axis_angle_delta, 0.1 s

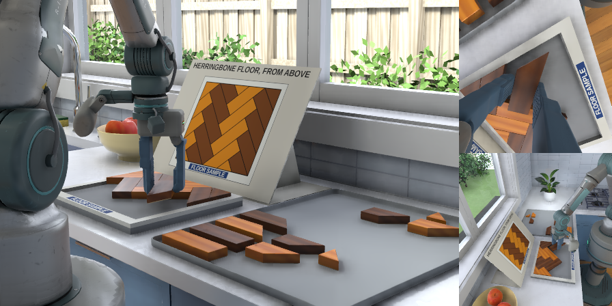R 365 341 53, -1 0 -100, -85 53 0, 38. Base. Camera -115 -853 379, 47 86 -20, 88 -48 -1

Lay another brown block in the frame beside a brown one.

position: 0.0 -0.1 -0.2; rotation: 0.90 -0.43 0.00 0.4; gripper: 3.5
base: 0.0 0.0 0.0
